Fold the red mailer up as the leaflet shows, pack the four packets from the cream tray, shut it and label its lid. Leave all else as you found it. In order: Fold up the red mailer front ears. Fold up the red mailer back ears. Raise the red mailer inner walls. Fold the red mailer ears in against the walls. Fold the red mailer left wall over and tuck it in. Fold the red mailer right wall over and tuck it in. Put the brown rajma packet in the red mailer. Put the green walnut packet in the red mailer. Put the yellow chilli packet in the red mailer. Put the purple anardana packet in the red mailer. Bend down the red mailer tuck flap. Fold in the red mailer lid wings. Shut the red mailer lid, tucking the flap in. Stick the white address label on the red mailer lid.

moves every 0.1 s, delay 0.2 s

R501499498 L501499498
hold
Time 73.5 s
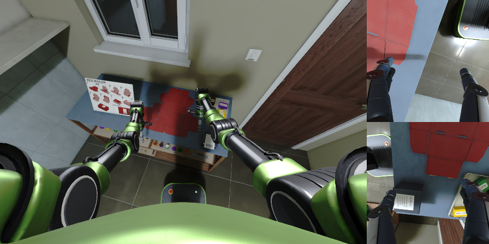C560 R531713373500600500502500600126t500425646i512574647m488574647e545628310 L426732361500600500497500400126t500575645i512426647m488426647e438638301

hold
hold
L500498499
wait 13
R501499499502501500500t500501500i500499500m500499500 L501499499501499500500t500499500i500501500m500501500
R502500501509508500500t500509500i500491500m500491500 L505496504502496501500t500491500i500509500m500509500
R504500503518515500500t500512500i500488500m500488500 L508494510504491502500t500488500i500512500m500512500
R506500505519521498500t500511500i500489500m500489500 L512491516507487503500t500489500i500511500m500511500
R507498508509524496500t500510499i500490499m500490499 L515488521509482504500t500489500i500511500m500511500
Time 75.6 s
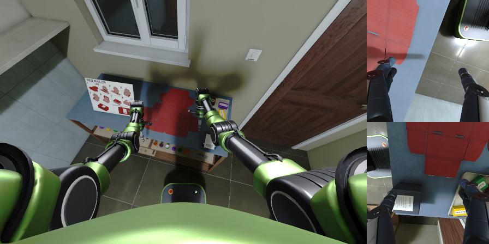C560 R531713373500600504506496600120t500431646i512568647m488568647e545629308 L427731362500600501500501400121t500570646i512432647m488432647e438638300

R508497510501527495500t500511500i500489500m500489500 L518486523509479504500t500489500i500511500m500511500
R508497511500530496500t500511500i500489500m500489500 L520485525509477504500t500489500i500511500m500511500
R508497509504534496500t500502500i500499500m500499500 L524483527509474503500t500493500i500504500m500504500
R507495505507536497500t500510500i500493500m500493500 L528480527509470502500t500494500i500504500m500504500
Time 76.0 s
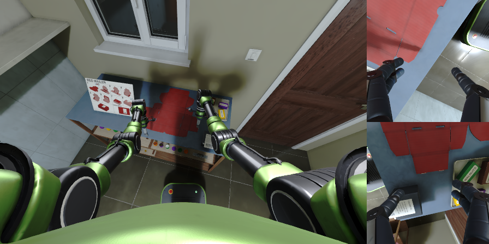C560 R533713377508599514531484594092t500445646i512554647m488554647e547636302 L431728369494599509519510402092t500555646i512446647m488446647e439639301

R506492500507538499500t500504500i500496500m500496500 L533476525509467501500t500499500i500502500m500502500
R505490497507539501500t500504500 L537473521507466499500t500497500i500504500m500504500
R504489494506540503500t500506500i500495500m500495500 L540471517505465497500t500492500i500506500m500506500
R502488492504540504500t500515499i500489500m500489500 L542470515503465495500t500499500i500502500m500502500
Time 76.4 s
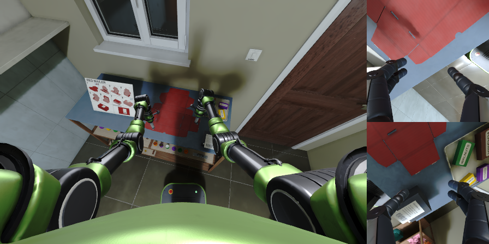C560 R536712378517597515564478573078t500452646i512548647m488548647e549638298 L440722377487598516548520415082t500549646i512451647m488451647e442639300

R499487491502540506500t500499500i500499500m500499500 L545469511500465494500t500494500i500505500m500505500
R496486489501540508500i500503500m500503500 L547469508498466492500t500502500i500499500m500499500
R494484486499539510500 L549468503496467490500i500499500m500499500
R491482483498539511500 L549468499495470489500
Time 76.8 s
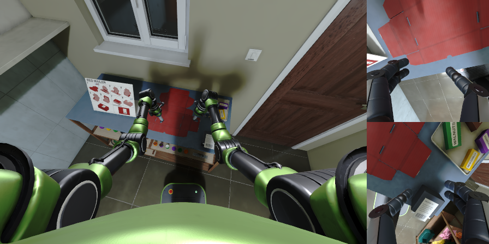C560 R536708377518598511590479538067t500458646i512542647m488542647e551643292 L453713383486598513577519440072t500544646i512455647m488455647e446639300

R489481482497537512500 L545470496494473489500
R488481482497534513500 L539474495494478491500
R489484484497527512500 L529481496495484493500
R492489489498518508500 L518488497
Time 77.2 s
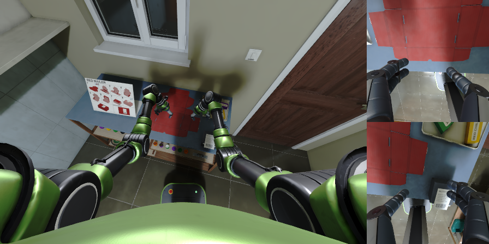C560 R533703372510599503599490498076t500453646i512546647m488546647e552647284 L468703383494600505594508467076t500547646i512454647m488454647e449640299

hold
hold
hold
hold
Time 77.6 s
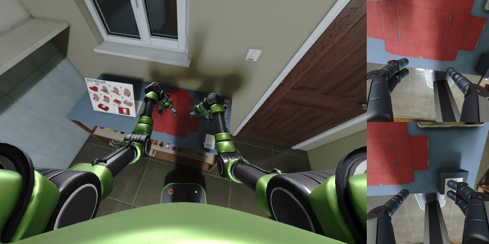C560 R530699369502600500598498478076t500453646i512546647m488546647e553650279 L474699382498600501597502478076t500547646i512454647m488454647e450640299

hold
hold
hold
R501499498 L500499498
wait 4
B505505499
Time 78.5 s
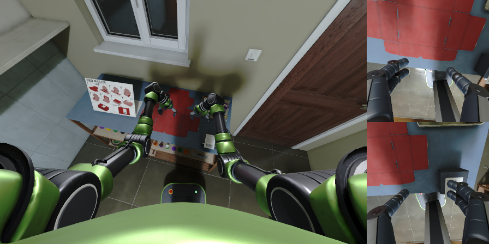C560 R530699369501600500597499478076t500453646i512546647m488546647e553650278 L474699382498600501597502478076t500547646i512454647m488454647e450640299

B513514498
L498500500 B523524496
B532533495
B538539494
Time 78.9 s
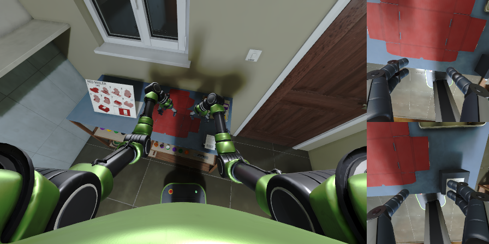C560 R529699370501600501597499478076t500453646i512546647m488546647e552650280 L473699383498600501597503478076t500547646i512454647m488454647e449640300

B541543494
B542543494
B539540494
B534535494
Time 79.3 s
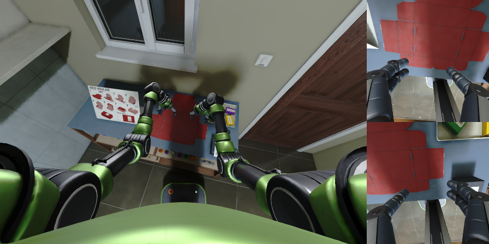C560 R530700369502600500597498478076t500453646i512546647m488546647e553650279 L474700382498600500597502478076t500547646i512454647m488454647e450640299

B526527495
B518518497
B508508499
hold
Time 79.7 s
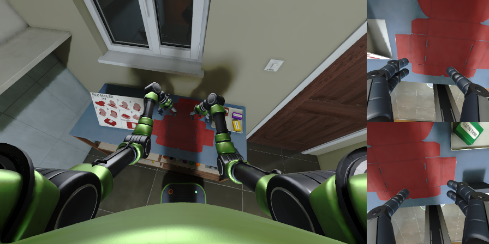C560 R531699368502600500597498478076t500453646i512546647m488546647e556650275 L475700380499600500597502477076t500547646i512454647m488454647e453640295

hold
hold
hold
hold
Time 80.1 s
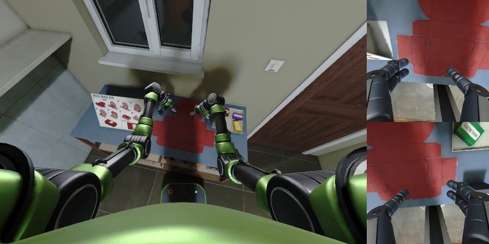C560 R531699369501600500597499478076t500453646i512546647m488546647e553650278 L474699381498600501597502477076t500547646i512454647m488454647e450641298

hold
hold
hold
hold
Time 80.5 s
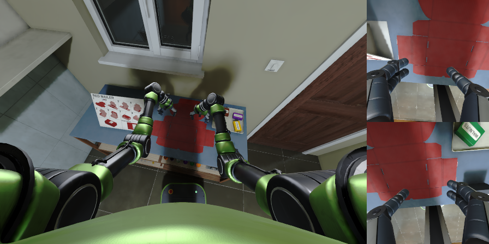C560 R531700369502600500597498478076t500453646i512546647m488546647e554650278 L474700381498600500597502478076t500547646i512454647m488454647e451640298

hold
L500499499
hold
hold
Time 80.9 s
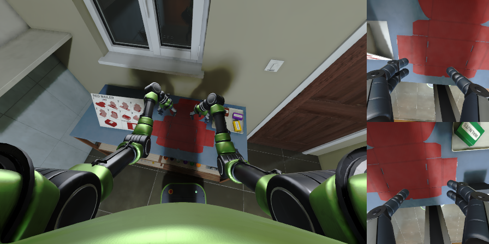C560 R530699369501600500597499478076t500453646i512546647m488546647e553650278 L474699382498600501597502478076t500547646i512454647m488454647e450640299

R500500499 L500500499
R500504498e500504502 L500504498e500504502
R500510498e500510502 L501510498e500510502
R500517498e500518502 L500517498e500517502
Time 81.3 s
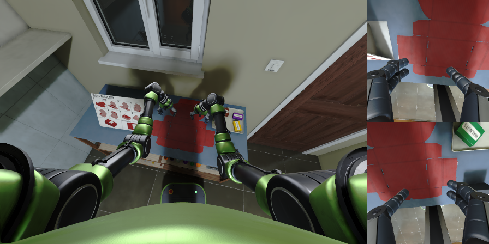C560 R531699369502600500597499478076t500453646i512546647m488546647e553650278 L474699381498600501597502478076t500547646i512454647m488454647e450640298

R500524499e500523502 L500524499e500522502
R500531499e500526502 L500531499e500525503
R500534500e500527502 L500534499e500526503
R500532499e500527502 L500532499e500527502
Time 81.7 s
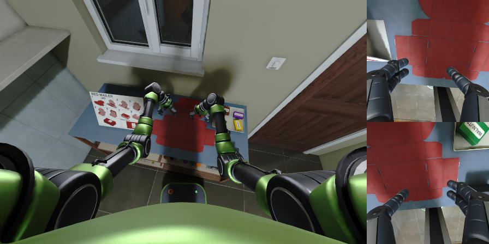C560 R530700369502600500597499478076t500453646i512546647m488546647e553649278 L474700382498600501597502478076t500547646i512454647m488454647e450639299

R500529499e500528502 L500529499e500527502
R500528499e500528502 L500528498e500527502
R500527499e500528502 L500526498e500527502
R500527499e500528502 L500527499e500527502
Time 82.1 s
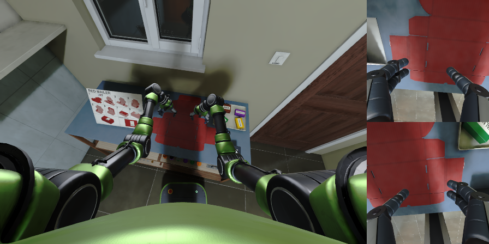C560 R531701369502600500597499478076t500453646i512546647m488546647e553649278 L474701381498600501597502477076t500547646i512454647m488454647e450639299

R500527499e500528502 L500528499e500527502
R500528499e500528502 L500529499e500527503
R500527499e500528502 L500527499e500527502
R500528499e500528502 L500527499e500527502
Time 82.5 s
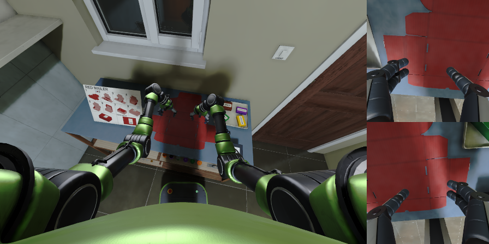C560 R531701369502600500597499478076t500453646i512546647m488546647e553649278 L474701381498600501597502478076t500547646i512454647m488454647e450639299

R500527499e500528502 L500526499e500527502
R500527499e500528502 L500527499e500527502
R500528499e500528502 L500528499e500527502
R500527499e500528502 L500527499e500527502
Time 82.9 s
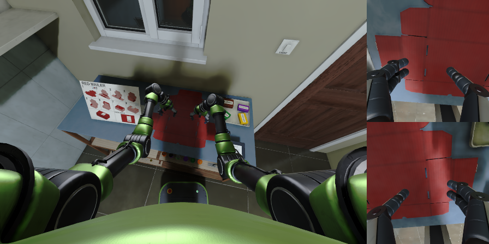C560 R531701369502600500597499478076t500453646i512546647m488546647e553649278 L474701382498600501597502478076t500547646i512454647m488454647e450639299

R500527499e500528502 L500527499e500527502
R500523499e500528502 L500523499e500527502
R500518499e500524502 L500518499e500524502
R500511499e500516502 L500511499e500516502
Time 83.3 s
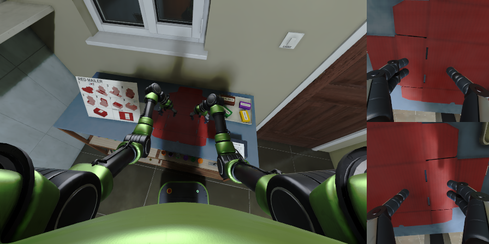C560 R531701369502600500597499478076t500453646i512546647m488546647e553649278 L474701382498600501597502478076t500547646i512454647m488454647e450639299

hold
hold
hold
hold
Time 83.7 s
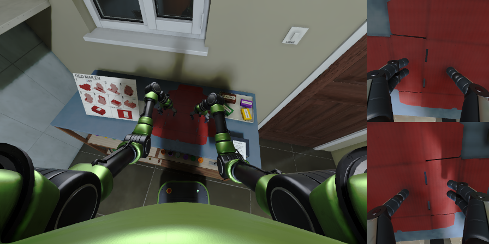C560 R530699369501600500597499478076t500453646i512546647m488546647e553650278 L474699382498600501597502478076t500547646i512454647m488454647e450640299

R500501499 L500501499
R500503500 L499502500
R499505501 L499504501
R499506501 L499506501
R498506502 L499507501
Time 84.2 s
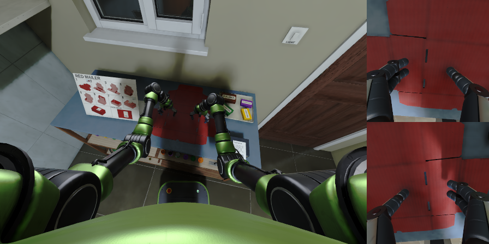C560 R530700369502600500597499478076t500453646i512546647m488546647e553650279 L474700382498600501597502478076t500547646i512454647m488454647e450640299

R498506502 L499507502
R499506502500500500500 L498506502
R499507502 L498506502
R499506501 L499506501
